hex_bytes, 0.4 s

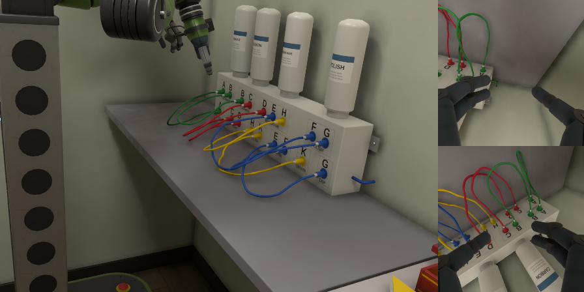R -18 188 1211, 28 81 52, -27 -45 85, 60, tips 0 -39 138, 12 38 139, -12 38 138. L -151 187 1467, 27 94 21, -61 0 80, 60, tips 0 40 137, 12 -38 139, -12 -38 139. Base. Camera 436, 3 34 94, 100 -9 0

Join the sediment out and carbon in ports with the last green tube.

done
